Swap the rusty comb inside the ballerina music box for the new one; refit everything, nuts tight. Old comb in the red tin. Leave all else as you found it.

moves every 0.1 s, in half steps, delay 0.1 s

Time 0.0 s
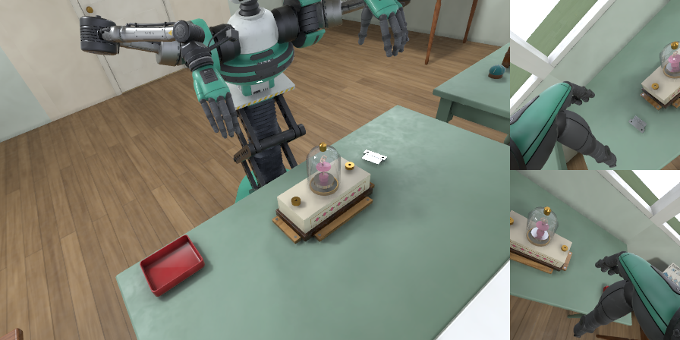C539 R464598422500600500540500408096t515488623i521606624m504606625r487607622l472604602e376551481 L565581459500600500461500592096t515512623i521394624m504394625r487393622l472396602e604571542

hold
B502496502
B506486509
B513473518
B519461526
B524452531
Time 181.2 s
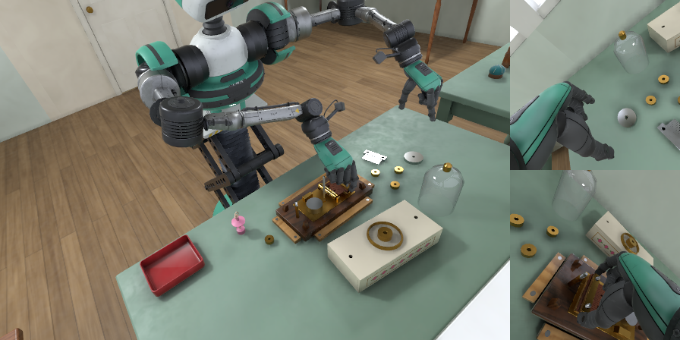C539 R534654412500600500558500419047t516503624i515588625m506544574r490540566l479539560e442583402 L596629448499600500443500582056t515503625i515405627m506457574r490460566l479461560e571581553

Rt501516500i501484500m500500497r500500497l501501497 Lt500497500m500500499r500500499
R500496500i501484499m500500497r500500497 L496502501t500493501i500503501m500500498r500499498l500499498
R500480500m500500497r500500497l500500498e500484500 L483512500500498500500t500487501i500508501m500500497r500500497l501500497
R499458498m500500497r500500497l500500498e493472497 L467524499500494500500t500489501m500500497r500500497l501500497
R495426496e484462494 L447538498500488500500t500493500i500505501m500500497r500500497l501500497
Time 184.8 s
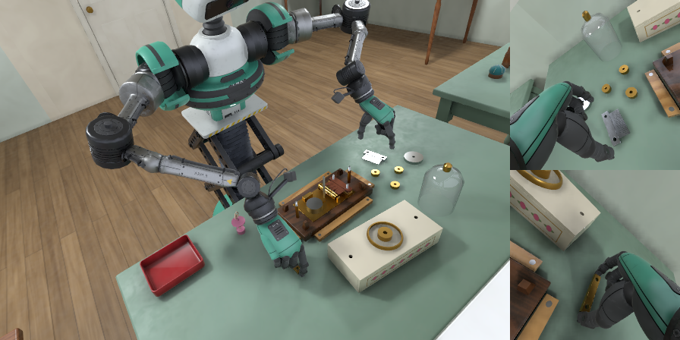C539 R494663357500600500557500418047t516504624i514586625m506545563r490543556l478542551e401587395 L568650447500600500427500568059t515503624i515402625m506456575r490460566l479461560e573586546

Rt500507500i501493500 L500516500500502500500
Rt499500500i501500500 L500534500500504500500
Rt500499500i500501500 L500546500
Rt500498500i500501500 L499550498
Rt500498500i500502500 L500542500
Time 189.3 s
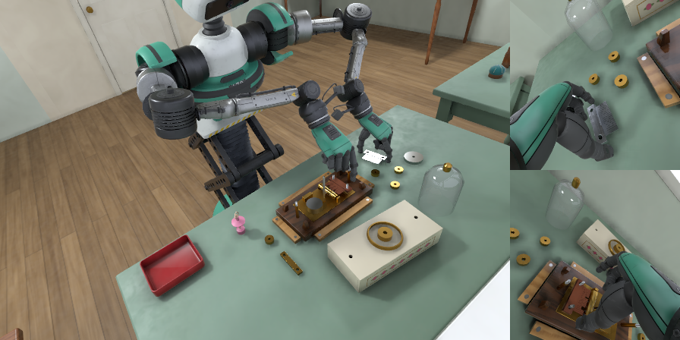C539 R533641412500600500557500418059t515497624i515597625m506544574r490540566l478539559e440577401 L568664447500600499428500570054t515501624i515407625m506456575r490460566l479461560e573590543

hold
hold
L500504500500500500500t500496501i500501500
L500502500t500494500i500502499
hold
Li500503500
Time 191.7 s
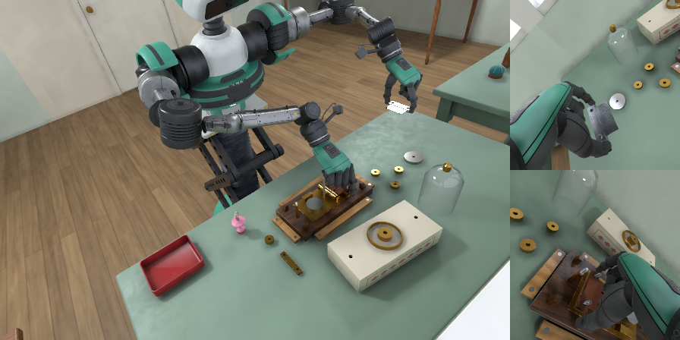C539 R533656412500600500559500419059t515497624i515597625m506544574r490540566l478539559e441584401 L587629460499600500443500582045t515494625i515412625m506456564r490459557l479459552e566583566

Lm500499499r500499499l500499499
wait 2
R500500497
hold
R500500500
hold
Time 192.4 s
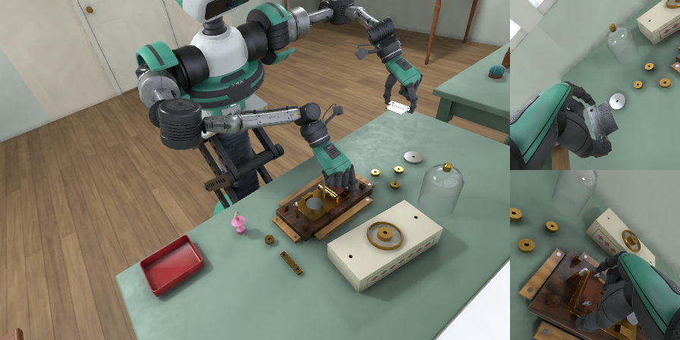C539 R533656411500600500559500419059t515497624i515597625m506544574r490540566l478539559e441585401 L587630460500600500443500582045t515494625i515412625m506455562r490458556l478458551e566583566

hold
R498498501500498500500t500506500i500494500
hold
Rt500506500i501494500
Rt499506500i500494500
Rt500506500i500494500
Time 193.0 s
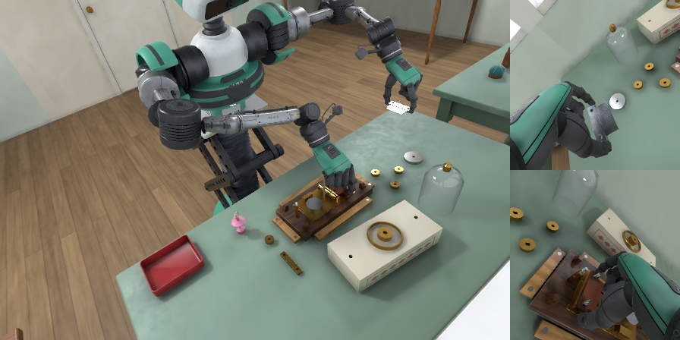C539 R533656412500600500559500419048t515504624i515590625m506544574r490540566l478539559e441584401 L587630460500600500443500582045t515494625i515412625m506455562r490458556l478458551e566583566

Rt500502500i500499500
Rt500506501i500494501
Rt500511500i501488500m500500497r500500497l501500498
Rt501516500i501483500
Rm500500497r500500497l501501497
Rm500500497r500500497
R500498500m500500497l500500498
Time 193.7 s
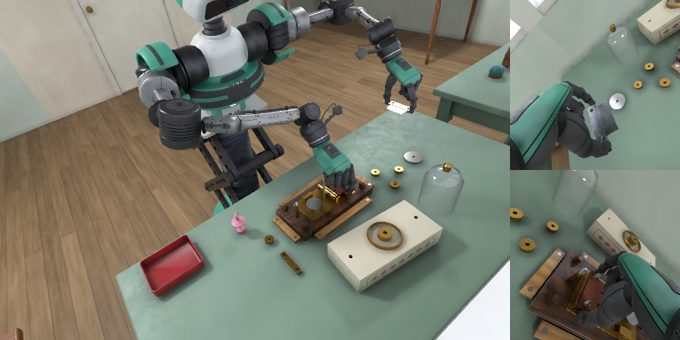C539 R533656412500600500559500419045t515506625i515588625m506544571r490540563l479539557e441584401 L587630460500600500443500582045t515494625i515412625m506455562r490458556l478458551e566583566

R500490500m500500497r500500497l500500498
R500480500 L496498498
R501468502m500500497r500501497l500501498 L481502484
R498454501 L462506468
R489428495500492500500m500500497r500501498l500501498e477462492 L440510447
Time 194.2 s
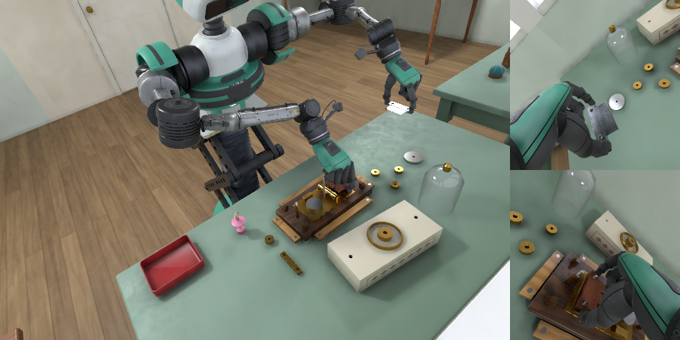C539 R533652412500600500559500419045t515506625i515587625m506544567r490540559l479540554e441583401 L586630459500600500443500582045t515494625i515412625m506455562r490458556l478458551e566583565

R476410490500484500500e455452485 L424512434
R453414479500480500500e429456479 L415514425e528494419
R430438471500478500500m500501499r500501499l500501499e406470478 L412516425e526492408
R410464463502478499500e386486480 L414514424e520494400
R400486458503478500500e375500486 L414516424e513500398
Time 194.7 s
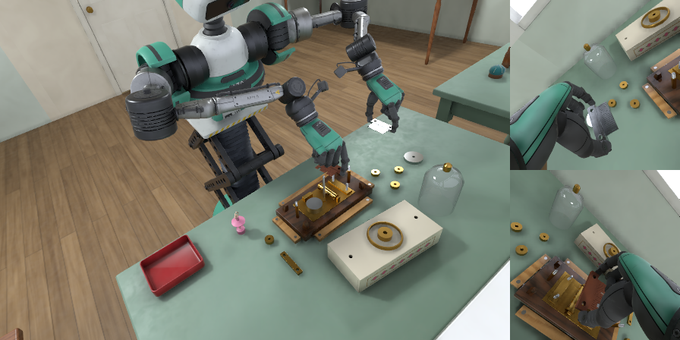C539 R524634408500600499569499428045t515506625i515587626m506544564r490541557l478541552e426573397 L567633442500600500443500582045t515494625i515412625m506455562r490458556l478458551e573582546

R394502457501478502500t500516499r499501499e370508496 L414516424e505500393
R395510459501478502500e371514508 L414518424e498502389
R397510458501478502500e375516520 L415518425e488506389
R397512458501478502500e378520532 L418524428e479510390
R395510459500478500500e380520541 L428528436497500500500e475512410
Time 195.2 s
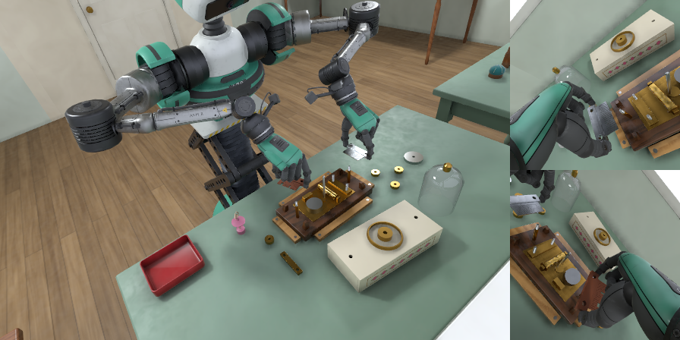C539 R498634397500600500582500443045t515506624i515588626m506545563r490543556l478542551e393576397 L545639422500600501443499582045t515494625i515412625m506455562r490458556l478458551e574583517

R395512459500478500500e391522550 L441536451
R397510458500478500500e397522558 L464534469
R397510458501478502500e411522561 L484530487
R395510459501478502500 L498516497
R395512459501478502500
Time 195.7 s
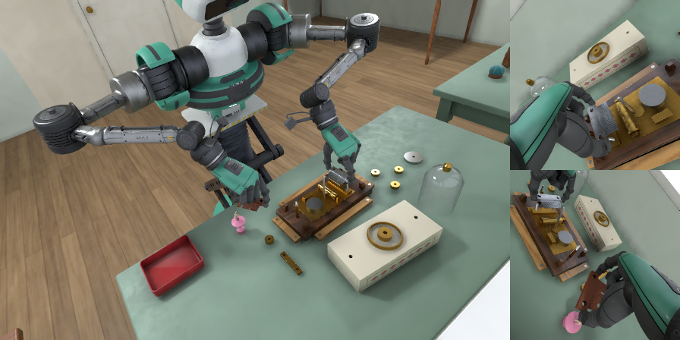C539 R471637386501600500592499460045t515506624i515588626m506545563r490543556l478542551e365581411 L532647411500600500443500582045t515494625i515412625m506455562r490458556l478458551e569586501

R397510458500476500500 L501500502
R396510456500476500500
R397512458501478502500
R397510458500478503500
R398512460498476501500e482510530
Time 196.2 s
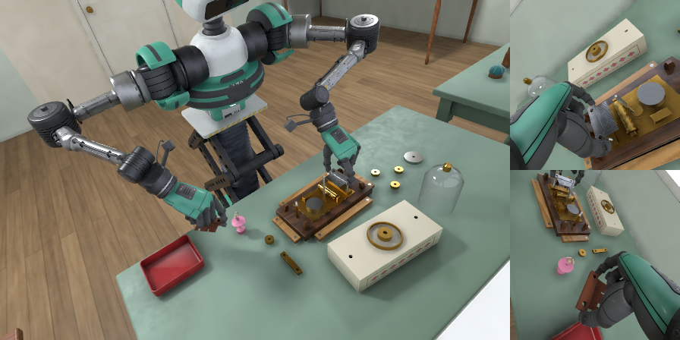C539 R443640374500600500598500479045t514506624i515588626m506545563r490543556l478542551e351585425 L532648411500600500443500582045t515494625i515412625m506455562r490458556l478458551e569587501

R399518461500476500500e489510522
R413524466500480500500e495508511 L500498500
R430526471500484500500e500502500
R455530481500486503500
R476528490500490503500
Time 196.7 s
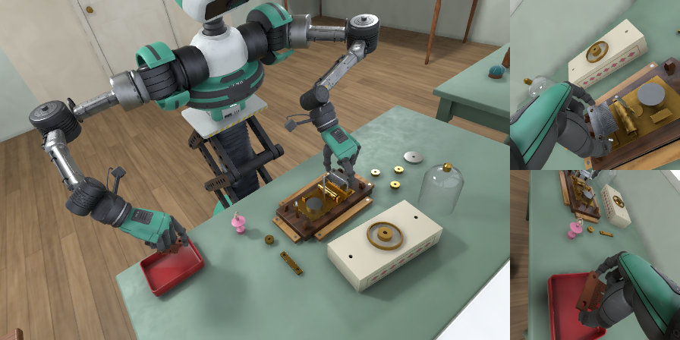C539 R420645365501600500600499497045t514506624i515588626m506545563r490543556l478542551e348587430 L532648411500600500443500582045t515494625i515412625m506455562r490458556l478458551e569587501

R490516497
hold
hold
hold
hold
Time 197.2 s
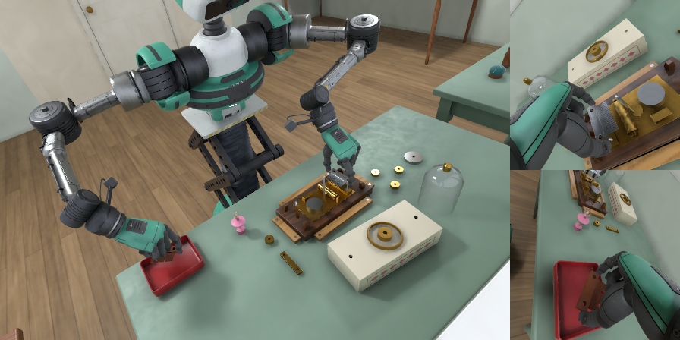C539 R416649363500600500600500501045t514506624i515588626m506545563r490543556l478542551e348587429 L532648411500600500443500582045t515494625i515412625m506455562r490458556l478458551e569587501

Rt502515499
hold
R501498502
hold
hold
hold
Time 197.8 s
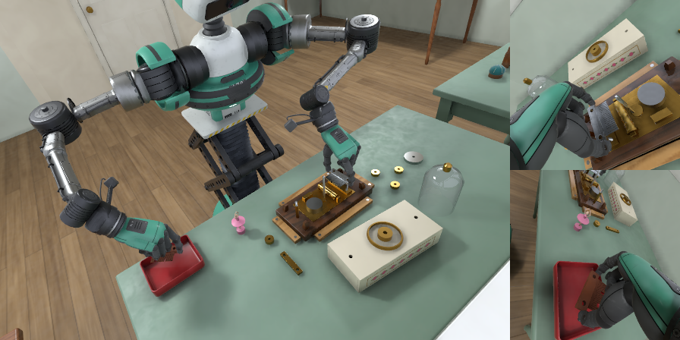C539 R416649363500600500600500501045t516506624i515588626m506545563r490543556l478542551e348587429 L532648411500600500443500582045t515494625i515412625m506455562r490458556l478458551e569587501

hold
L500500503497502502500
L500502503497504502500
L500506503
L500510500
L500512500
Rt499515500 L500510500
